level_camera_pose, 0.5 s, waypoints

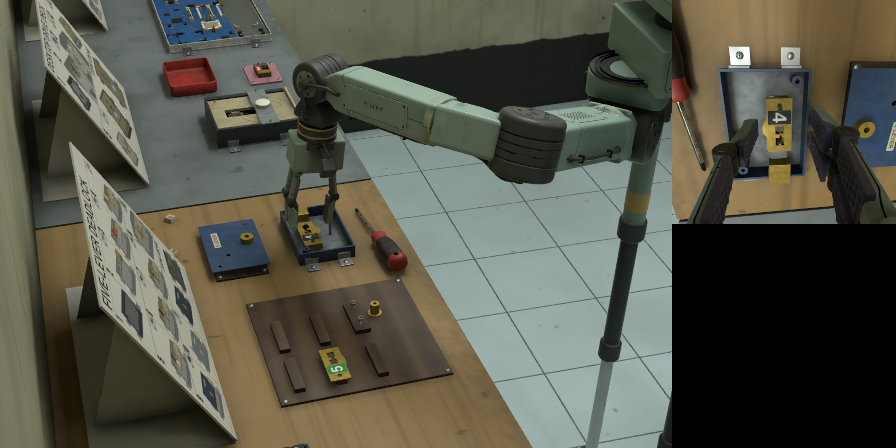R -51 1003 1573, -9 100 -3, -96 -10 -27, 50. Base. Camera 1063, 0 55 84, 100 1 0
R487751643491600497404490473050 B500500500

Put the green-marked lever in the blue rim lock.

R493747592470594484409467476050
